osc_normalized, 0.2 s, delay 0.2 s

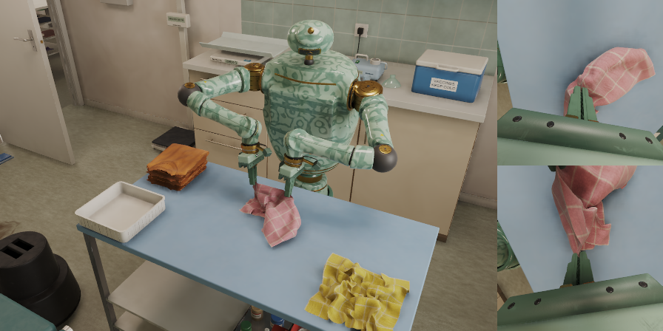R 417 -64 86, 13 14 -98, 99 -3 13, 2. L 422 85 84, 13 -6 -99, 99 -3 13, 2. Base. Camera 1613 611 1001, -74 -43 -52, -49 87 -2

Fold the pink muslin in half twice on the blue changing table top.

[-0.050, 0.000, -0.056, 0.005, 0.013, 0.001, 0.94, -0.046, -0.002, -0.052, 0.004, 0.016, 0.001, 0.95, 0.000, 0.000, 0.000]
